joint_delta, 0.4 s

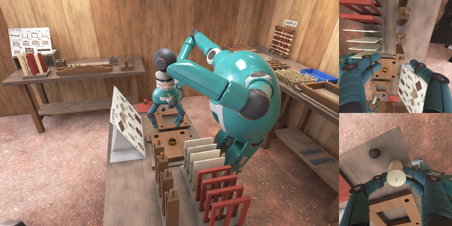R joints 48 107 -70 135 74 -52 -113, 264 -401 20, 0 -1 -100, -95 32 -1, 28, tips 0 -23 144, 12 23 146, -12 22 145. L joints 99 79 -56 88 -78 111 36, 487 350 335, 0 0 -100, 100 1 0, 64, tips 0 41 146, 12 -40 147, -12 -40 147. Torso joints 457. Base. Camera 599 964 766, -17 -83 -53, -98 20 -1

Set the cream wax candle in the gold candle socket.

R514508514513520482502485t500529486i500476491m500478492 L500500500500500500500501t500500500i500499500m500499500 B500500500
